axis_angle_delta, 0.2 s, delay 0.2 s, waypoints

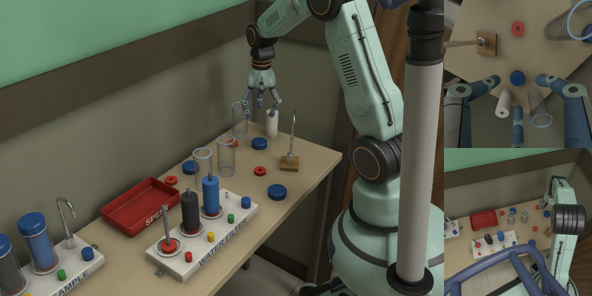R 335 -309 992, -1 0 -100, 97 -25 -1, 66, tips 0 -41 147, 36 20 147, -36 21 147. Base. Camera 66 868 1619, 27 -80 -54, -95 -31 -2

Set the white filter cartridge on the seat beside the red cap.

position: -1.1 -9.9 -2.2; rotation: -0.02 0.02 1.00 6.1; gripper: 6.7; thumb: 0.0 0.0 0.0; index: 0.1 0.0 0.0; middle: 0.0 0.0 0.0
base: 0.0 0.0 0.0
